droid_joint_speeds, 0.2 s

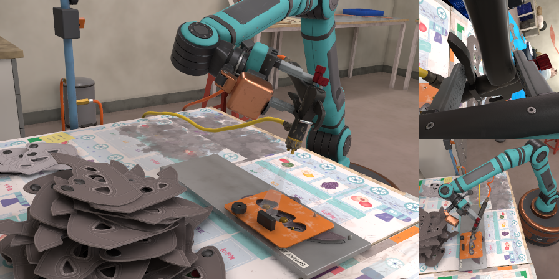R joints 2 24 79 64 109 -15, 808 163 249, -39 86 -33, -2 35 94, 60. Base. Camera 1594 471 464, -78 -51 -36, -56 83 4

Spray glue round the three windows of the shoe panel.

[-0.04, 0.05, -0.08, 0.02, -0.02, 0.04, 0.55, 0.000, 0.000, 0.00]
